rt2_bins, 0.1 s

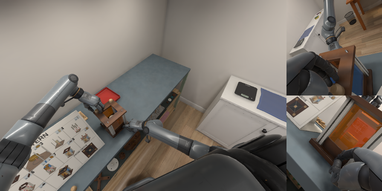R 486 -74 4, 22 25 -94, 64 69 34, 0, tips 35 77 94, 30 110 120, 6 40 65, -13 37 60. L 594 107 198, 1 -2 -100, 43 90 -1, 34, tips 17 -21 124, 26 -72 125, 6 -72 125, -13 -40 66. Base. Camera 120 -27 799, 61 -23 -76, -35 -94 0

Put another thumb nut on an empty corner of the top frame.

0 128 128 128 128 128 128 255 128 128 128 128 128 128 128 128 128 128 128 128 128 128 128 128 128 128 164 128 128 128 128 128 128 128 128 128 128 128 128 128 128 128
